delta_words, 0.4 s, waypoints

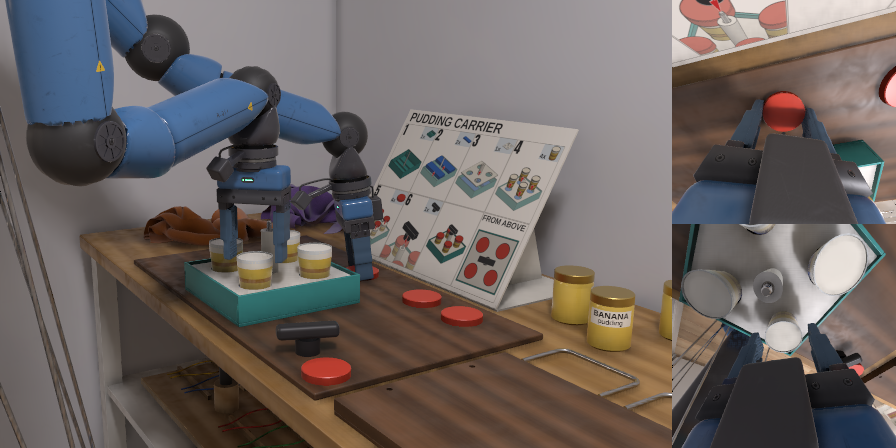R -115 292 1088, 0 100 0, 97 0 -24, 66. L 42 367 1266, 12 99 1, 16 -1 -99, 58. Base. Camera 393, 0 23 97, 100 0 0

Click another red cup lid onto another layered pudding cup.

R right 62 up 23 away 11 tipaway 2 cw 7 open 10 L right 0 close 5 B500500500
